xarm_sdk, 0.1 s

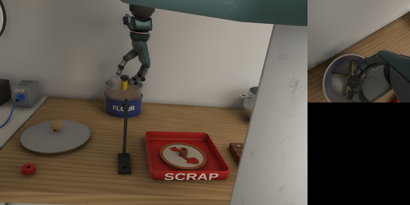R 626 38 131, 8 60 -80, -1 -80 -60, 38, tips 15 20 124, 24 73 125, 6 73 125. Camera -205 274 384, 86 -36 -37, -36 -93 9
arm.set_servo_cartesian([626.1, 37.8, 131.4, -142.8, -3.3, -2.9])
arm.set_gripper_position(336)
arm.move_thumb(15.0, 20.1, 124.2)
arm.move_index(23.8, 73.4, 125.1)
arm.move_middle(6.2, 72.7, 125.0)

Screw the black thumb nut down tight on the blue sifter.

arm.set_servo_cartesian([628.4, 37.2, 131.9, -145.3, -4.6, 27.7])
arm.set_gripper_position(326)
arm.move_thumb(15.0, 21.0, 124.2)
arm.move_index(24.0, 72.7, 124.9)
arm.move_middle(6.2, 72.8, 124.9)
